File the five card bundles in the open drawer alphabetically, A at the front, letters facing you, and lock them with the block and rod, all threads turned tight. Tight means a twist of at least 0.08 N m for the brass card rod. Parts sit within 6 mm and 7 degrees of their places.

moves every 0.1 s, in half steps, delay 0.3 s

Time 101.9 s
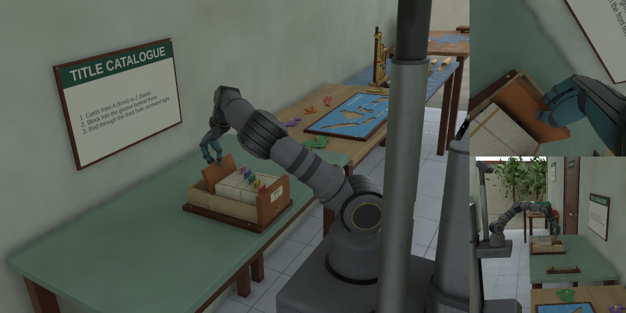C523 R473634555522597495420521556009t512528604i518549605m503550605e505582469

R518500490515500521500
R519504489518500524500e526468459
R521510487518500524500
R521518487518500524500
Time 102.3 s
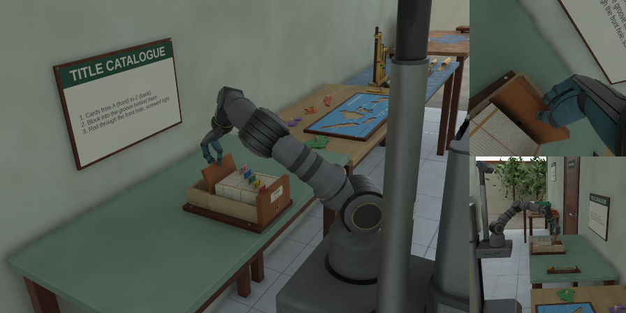C523 R474634555517599498419515557009t512528604i518549605m503550605e506580467

R521524487517500523500
R518530490514500519500
R516532491510502515500
R510524494506502510500
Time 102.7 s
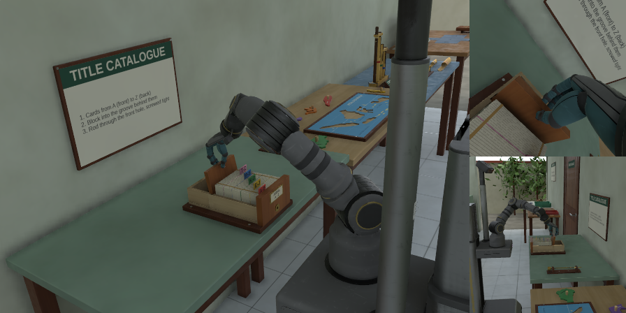C523 R476635553504600507418499557009t512528604i518549605m503550605e511575461

R506514498
hold
hold
Rt505526488i499483493
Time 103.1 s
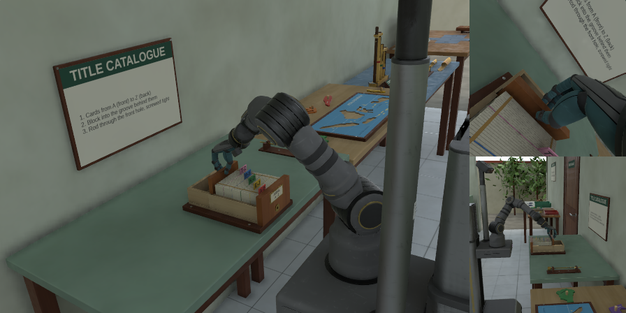C523 R478640552494599514419487557009t512528604i518549605m503550605e515571460

hold
Rt503520492i498487495m501494498
Rt499507498i496495498m500498499
R500498500t498500500i497501500m500501500
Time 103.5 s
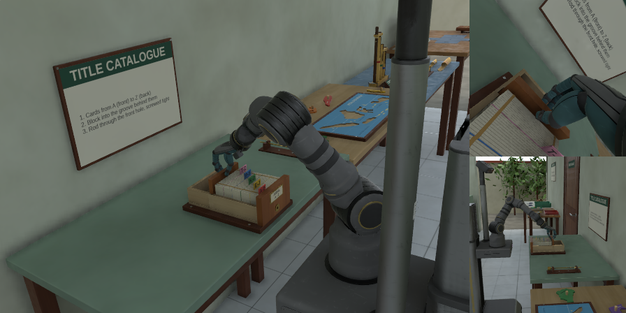C523 R478640552493599515419486557008t513528604i519549605m503550605e516571460

Rt498499500i499501500m499501500
R501494502t499500500i499499500m500499500
R500480503500500506500t499500499i499500499m500500499
R497460503501498510500t500497499i499503499m500503499
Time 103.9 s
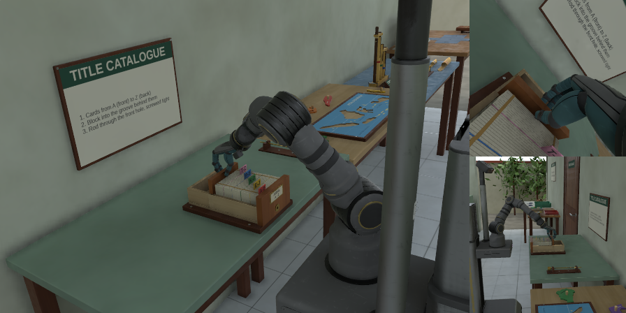C523 R478640552493599515419486557010t514528604i519550605m503551605e516571460

R497440505500498516500t500493500i500508500m500508500
R497428505500498518500
R497434505499498517500
R498446504499500514500i499502500
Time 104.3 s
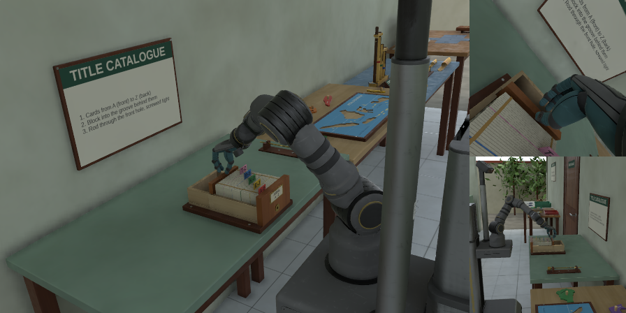C523 R478638552492599515419485557012t512527604i518551605m503552604e517570459

R500466503498500510500
hold
hold
hold
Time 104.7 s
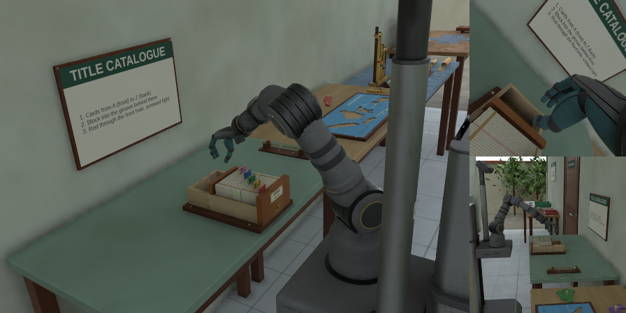C523 R478628552483597514420478556026t512520604i518558605m503559605e521567459

hold
hold
B497496500
B491490500
B484483500
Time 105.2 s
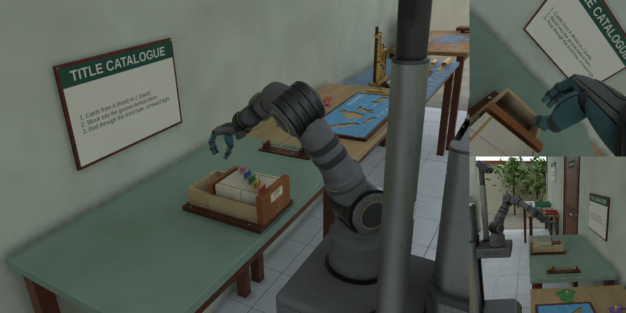C523 R477625552480597514421476556026t512520604i517558605m503559605e522566459

B478477500
B473471500
B468465500
B463460500
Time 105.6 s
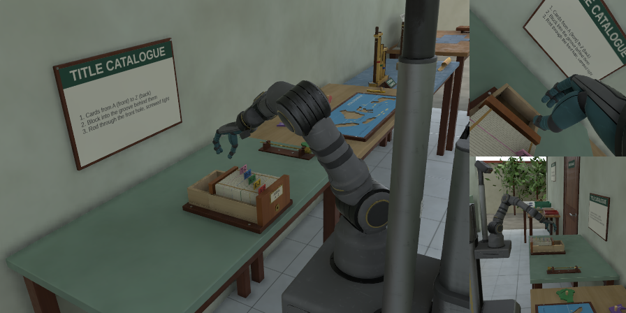C523 R482626553480597514421476556026t512520604i517558605m503559605e527566460

B459456500
B456453500
B454450500
B452449500
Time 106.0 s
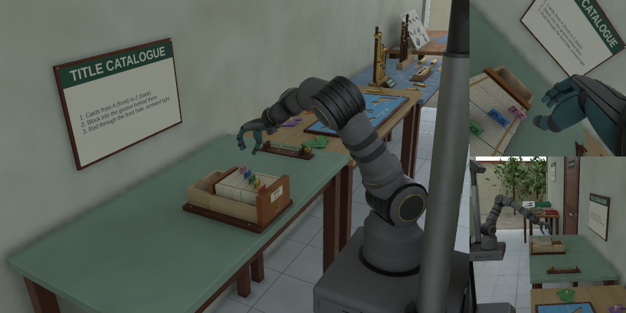C523 R501626558480597514421476556026t512520604i517558605m503559605e547566465

B452449500
B453449500
B454450500
R500500503 B456453500
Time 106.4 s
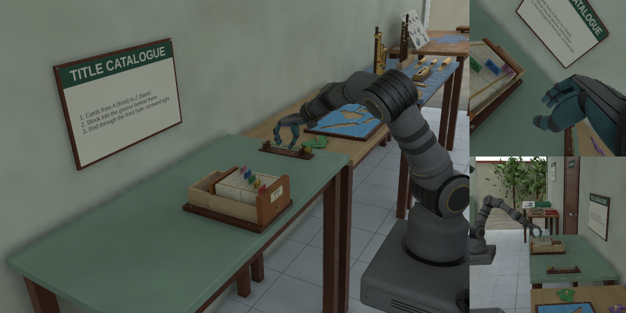C523 R526626563480597514421476556026t512520604i517558605m503559605e575566470

B460457500
B464461500
B468465500
B473471500
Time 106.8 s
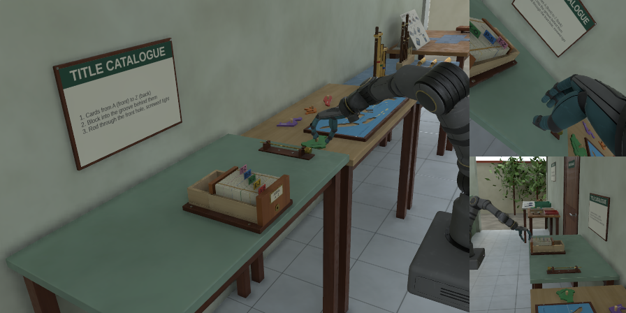C523 R555626569480597514421476556026t512520604i517558605m503559605e603566476

B479477500
B485484500
B491491500
hold
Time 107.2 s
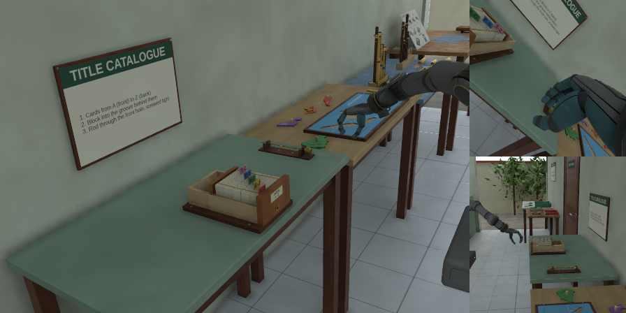C523 R579625574480597514421476556026t512520604i517558605m503559605e624566481

hold
hold
hold
hold
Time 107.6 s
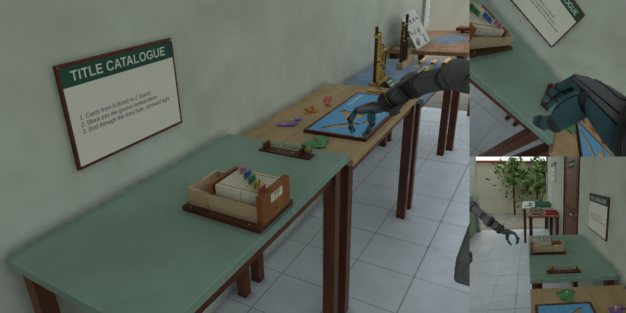C523 R585625575480597514421476556026t512520604i517558605m503559605e630566482

Ri500501500
Rt500494501i501507502m500504501
Rt500484502i501516502m501513502
Rt500475500i502525500m501523501
Rt500475498i502523498m502526500
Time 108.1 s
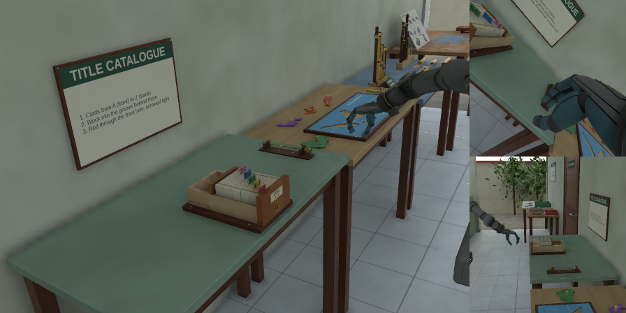C523 R585625575480597514421476556026t512520604i517558605m503559605e630566482

Ri502516497m502519498
Ri501507498
hold
hold
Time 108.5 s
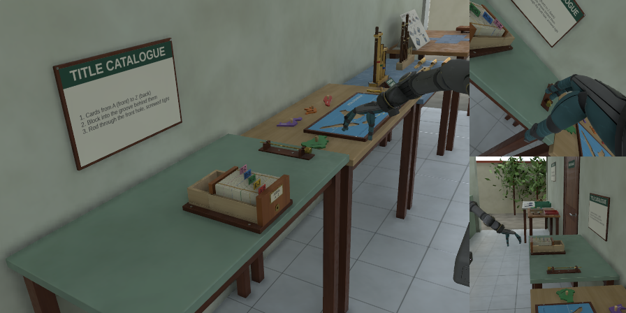C523 R585625575480597514421476556077t512495605i519585606m505583607e630566482

hold
R498492501500502503500
R495476504501506507500
R491454505502510511500e522488492
R489430509501516520500e535482488
R488406513499522527500e548476488
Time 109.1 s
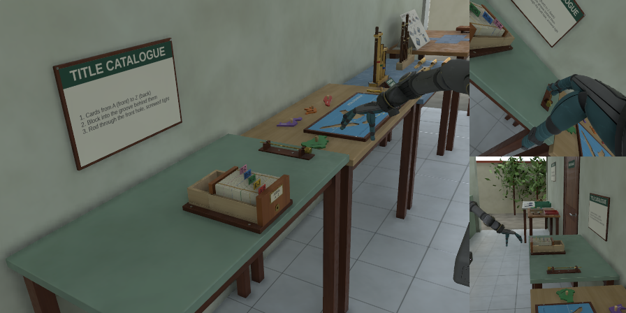C523 R585625575480597514421476557081t512490603i520589604m506589605e630566482

R490388516497526537500e560474490
R495374522494532545500e570472495
R503368531490538553500e580472505
R514368544484542561500e587474518
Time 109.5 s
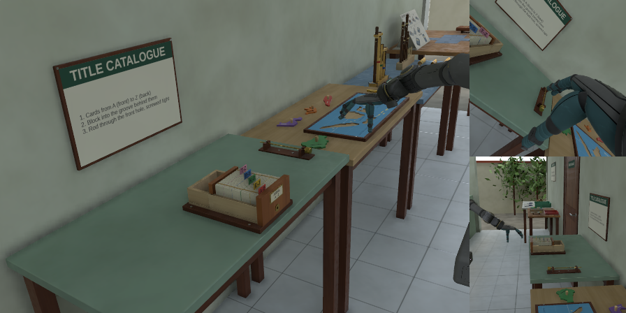C523 R583618576474595516426470561081t512490603i520589604m506589605e634564480

R525382560477546568500e591478535
R533404578468550573500e587484555
R537436595460552574500
R536472612455554573500e563502588
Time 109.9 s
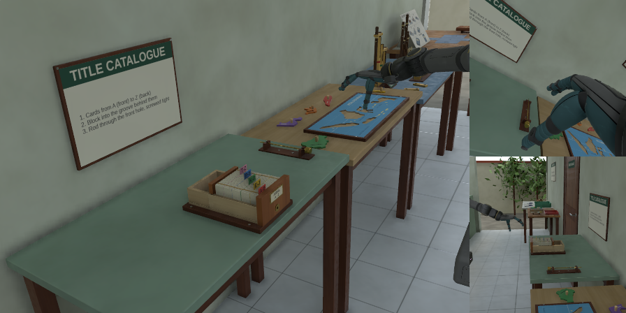C523 R582595580452586520451456575081t512490603i520589604m506589605e646560480

R529512623452556570500e543512603
R517554628451556566500e520522612
R501594626455556558500e493532614
R486624615458554549500e469542611
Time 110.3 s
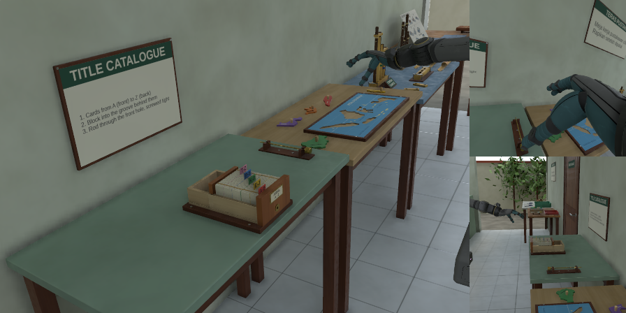C523 R587582593428566522491460591081t512490603i520589604m506589605e659558490

R470644600466552540500e447550604
R459652581475548532500e429556590
R449648560485542526500e415560573
R440638538494534521500e406560557
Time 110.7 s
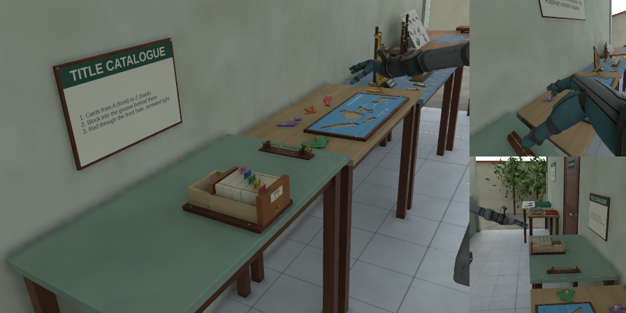C523 R589592613417546531529488595081t512490603i520589604m506589605e660562507

R436620521503528516500e404560538
R431600506509520513500e405558524
R434580496513514512500e413554512
R437562488516508510500e423548503
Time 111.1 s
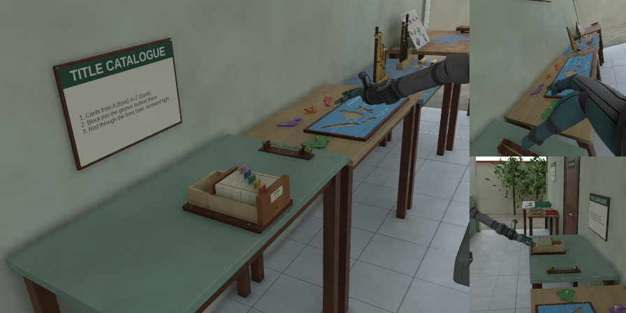C523 R583613624419538544549504587081t512490603i520589604m506589605e649571520

R444544485515502508500e435540495
R454532484514500507500e449532493
R467520486e464524494
R479510491507500502500e478514495
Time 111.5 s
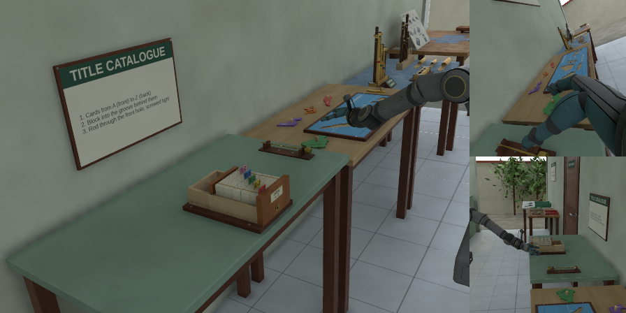C523 R572629626421529555558504581081t512490603i520589604m506589605e635579523

R490504495504500502500
hold
hold
hold
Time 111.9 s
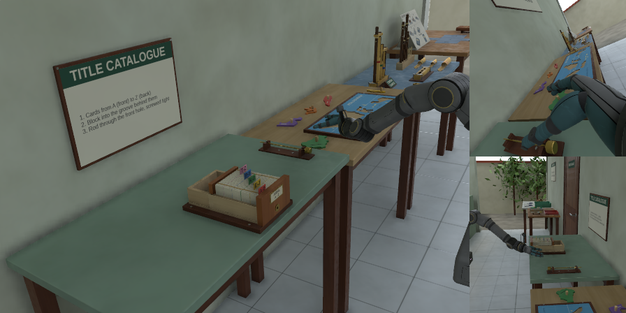C523 R566633623421523556558500582081t512490603i520589604m506589605e628584522

hold
R500528500t500509501i500495501m500494500
R500556500t500515501i500489501m500488500
R500584500t500515501i500488501m500487500
R501596502t500512500i500488500m500488500
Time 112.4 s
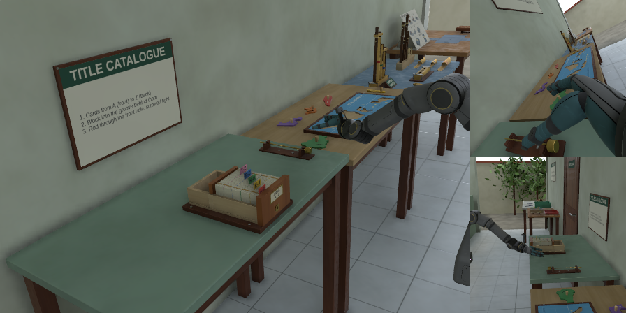C523 R565633623420522556558500582081t512490603i520589604m506589605e628584522

R501594502t500512500i500489500m500488500
R500582500t500506500i500489500m500488500
R502556499t500506500i500496500m500495500
Ri500495500m500495500
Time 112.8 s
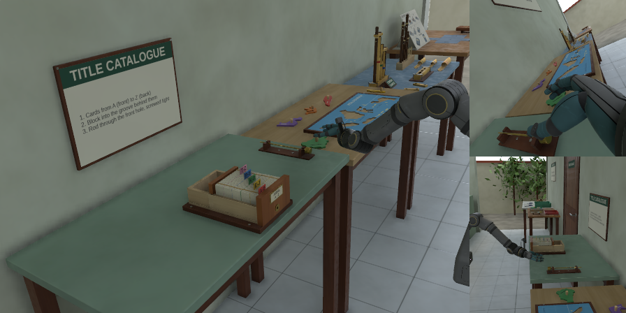C523 R565642623421522556558500582061t512504605i520578606m506578605e626589525

R502512499t500504500i500498500m500499500
Rt501512498i499493499m499494499
Rt500502500i500498500m500499500
Rt500498500
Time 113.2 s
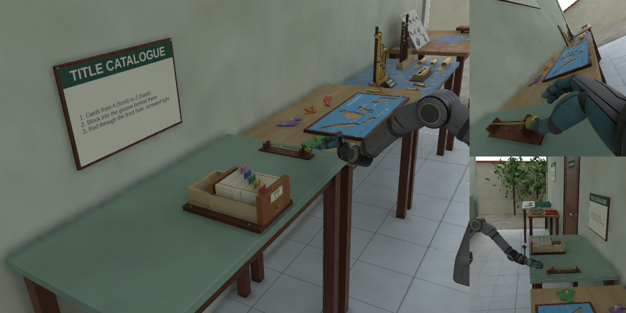C523 R565654623420522556558500582041t512513605i520567606m506566605e624595528

R497502503
R484512509i500501500
R469526516
R459530520
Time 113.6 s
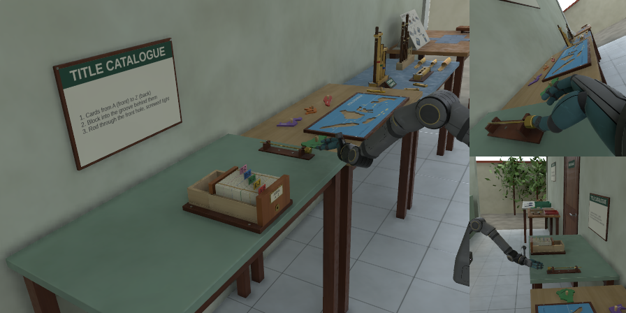C523 R565655623420522556558500582033t513518604i520563605m505563605e624596528

R459530522t500503500i500496500m500497500
R461522523t500505500i500495500m500495500
R467516520t500505500i500494500
R476510515t500505500i500494500m500495500
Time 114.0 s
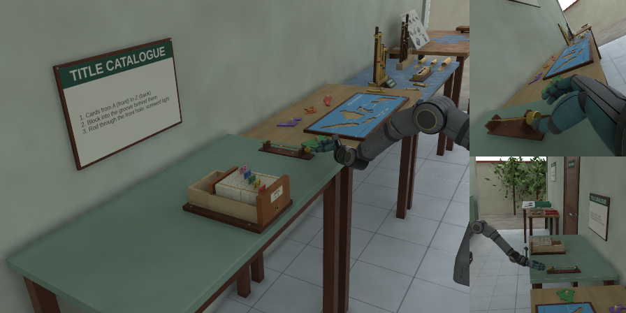C523 R561658625420522556558500582037t512515604i520564605m506564605e622601529

Rt500504500i500494500m500495500
Rt500504500i500494500m500495500
Rt500504500i500494500m500495500
Rt500504500i500499500m500497500
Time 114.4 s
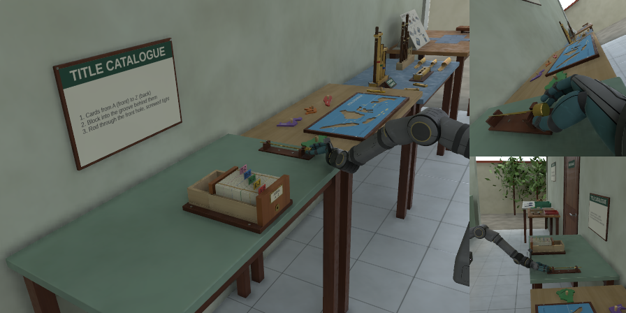C523 R556661628421522556558500582027t513519604i520558606m506559605e620609530

Rt500504499i500496499m500498499
Rt501513496i499492497m499494497
Rt502522492i498487495m499490495
Rt502524491i497486495m499488495
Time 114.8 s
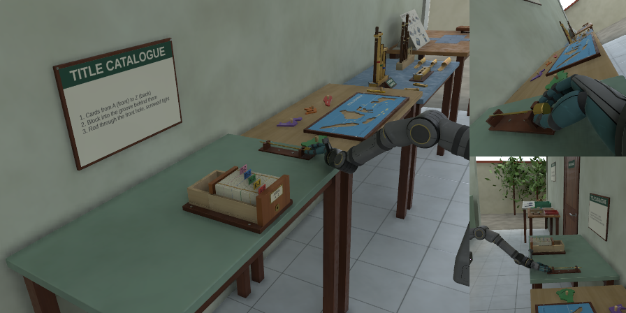C523 R555661629421522556558500582020t513522605i520554606m506555606e620610531

hold
R502484499
R502454499
R502422496m500488495
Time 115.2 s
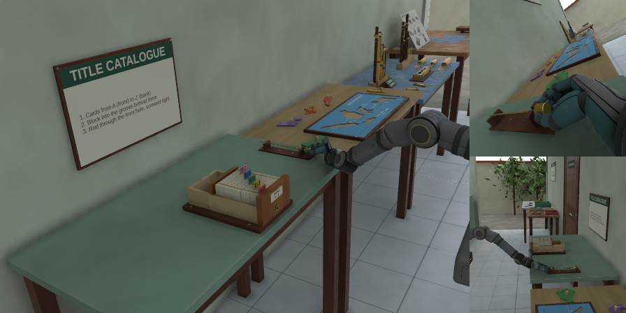C523 R555661629420522556558500582016t513525604i520552605m505554605e620610531

R502394487
R503384476
R504382459
R506392442
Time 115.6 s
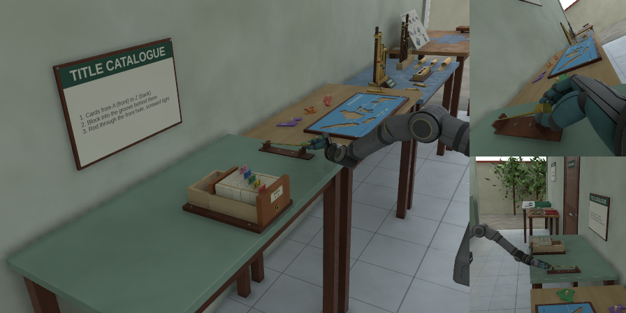C523 R555654628420522556558500582016t512525604i519552605m505554605e620606530

R507404423500498503500
R510422407
R509438394501500504500
R511456385503500503500
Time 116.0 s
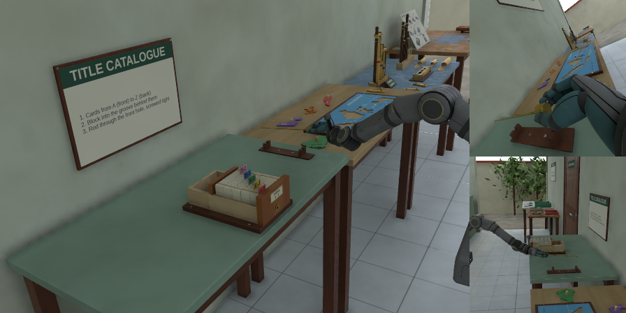C523 R556639623420522556558500582016t512525604i519552605m505554605e623591524

R512474379503500503500
R512486376503500503500
R511494375
R511498375503500503500
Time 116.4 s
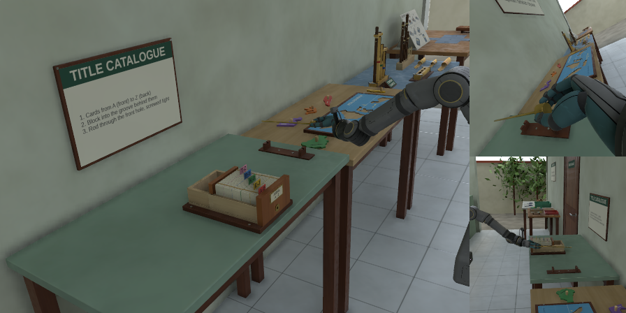C523 R557627606420521556557501582016t512525604i519552605m505554605e628578515

R512500373503500503500
R512500373503500503500
R511500372503500503500
R509500373503500503500
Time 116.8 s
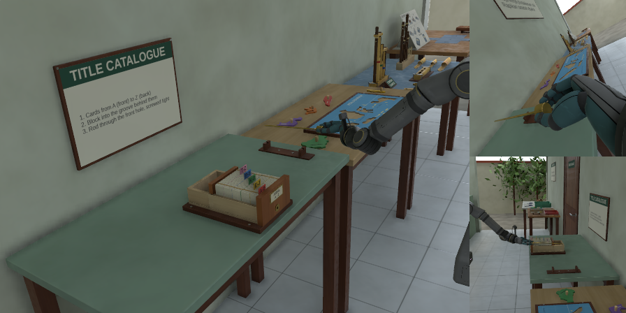C523 R559626586419519556557500582016t512525604i519552605m505554605e632570506

R509500373503500503500
R511500375
R511500375503500503500
R511500375
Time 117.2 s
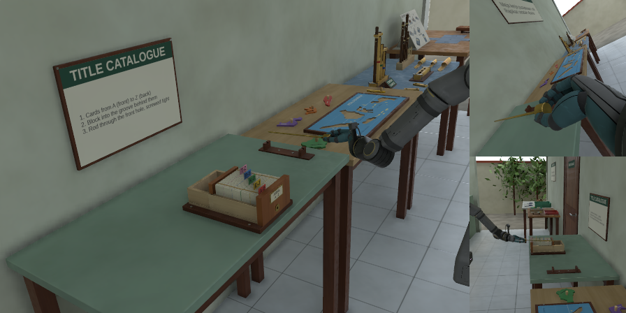C523 R561626566419517556557500582016t512525604i519552605m505554605e635566498

R511500375501502504500
R511500375501502504500
R511502375503500503500
R511508375503500503500
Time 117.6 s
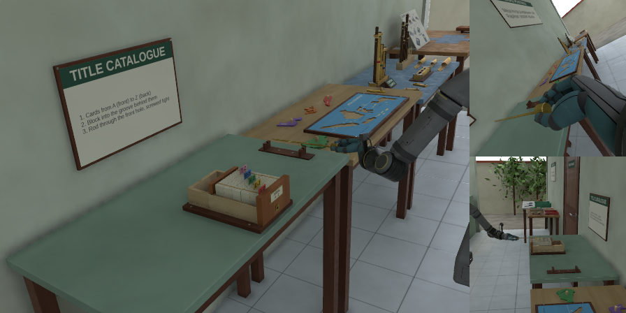C523 R562626549419515556557500582016t512525604i519552605m505554605e637563492

R511518375503500503500
R510530380
R510540386503500503500
R508548396
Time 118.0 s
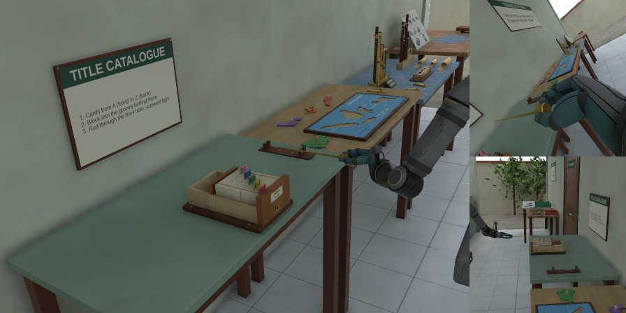C523 R564626527419513557557500582016t512525604i519552605m505554605e637563487

R508554408
R507558420
R507564428
R506568434
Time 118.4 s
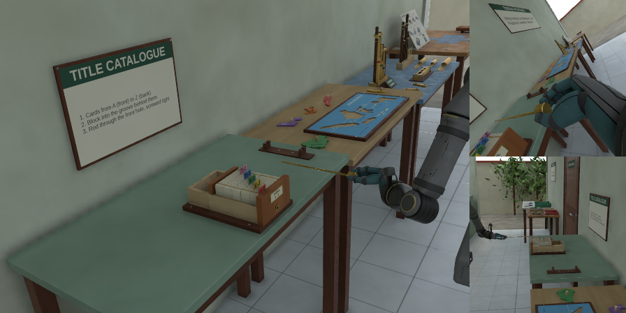C523 R565632509419511557557500582016t512525604i519552605m505554605e630566483

R506572439
R506570445e449556462
R505564451e461550455
R506550464e476538457
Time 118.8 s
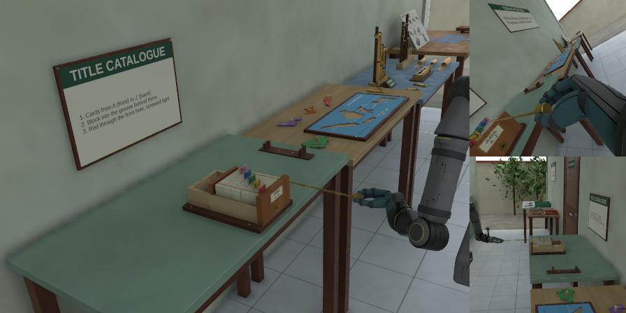C523 R566642497419511557557500582016t512525604i519552605m505554605e620573479

R505530478
hold
hold
hold
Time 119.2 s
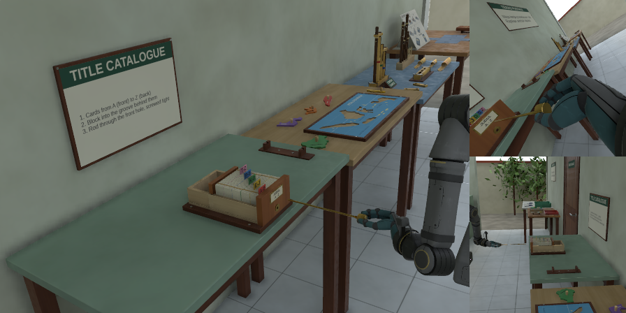C523 R567652489419511557557500582016t512525604i519552605m505554605e613581473

hold
R494508505
R487518509
R482526513
R481530514
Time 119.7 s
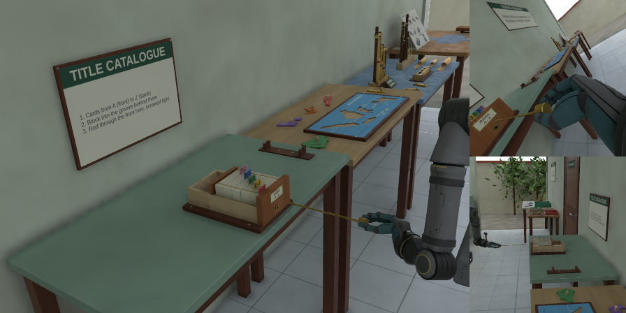C523 R567653489419511557557500582016t512525604i519552605m505554605e613582471

R479526515
R479520515
R480512517
R482506516
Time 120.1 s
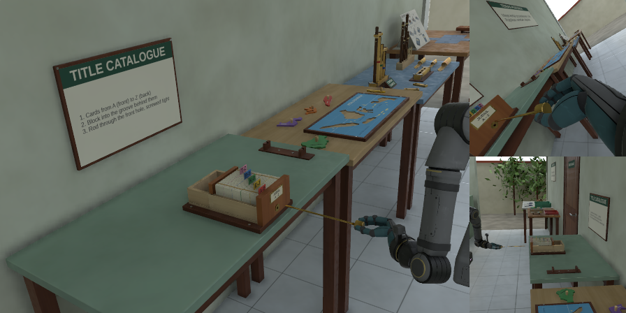C523 R565656490419511557557500582016t512525604i519552605m505554605e611585471

hold
R492500507
hold
hold
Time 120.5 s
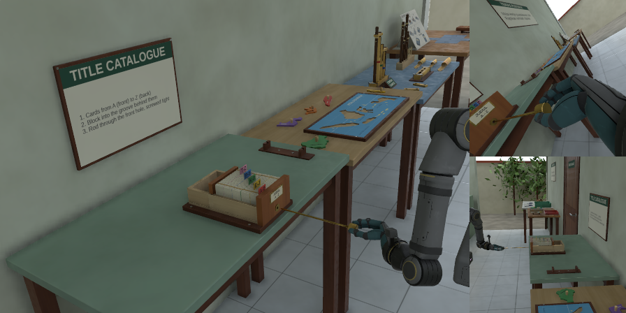C523 R562659492419511557557500582016t512525604i519552605m505554605e609588472

hold
R500498503
R500498506
R497498508
R495498510
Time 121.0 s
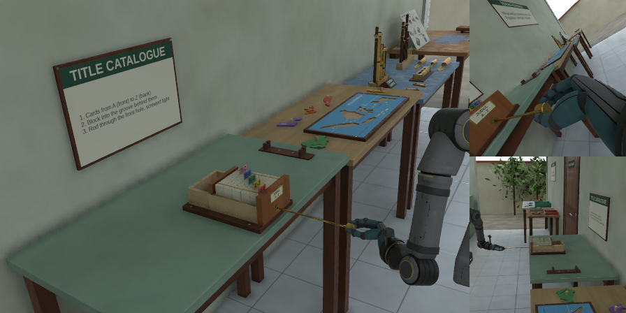C523 R561659493419511557557500582016t512525604i519552605m505554605e609588472

R492498509
R492498509
R492498509
R492498509
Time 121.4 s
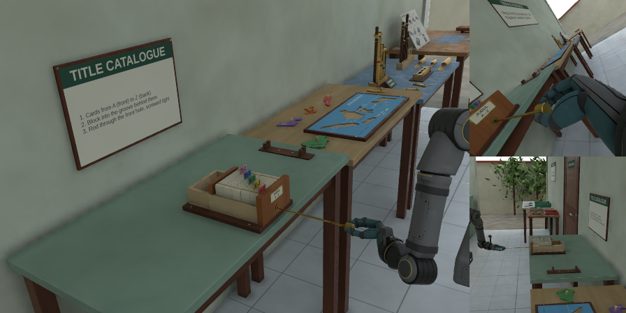C523 R560659494419511557557500582016t512525604i519552605m505554605e609588472

R491498508
hold
hold
R500500503
